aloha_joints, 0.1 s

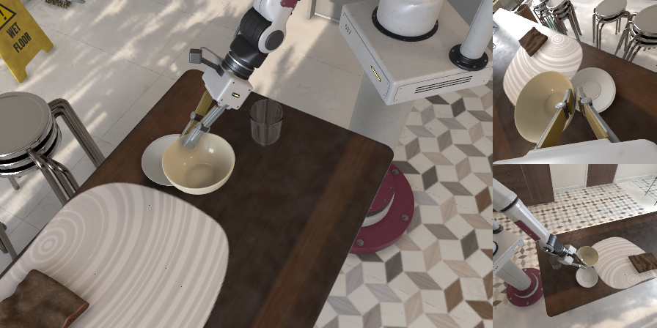R joints -19 38 115 1 -16 15, 630 210 107, 64 22 -73, 12 -98 -18, 11. Camera 692 875 913, -16 -57 -81, -96 27 0
[-0.334, 0.660, 2.013, 0.020, -0.277, 0.263, 0.07]

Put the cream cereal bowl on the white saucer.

[-0.236, 0.690, 1.996, 0.001, -0.294, 0.283, 0.00]
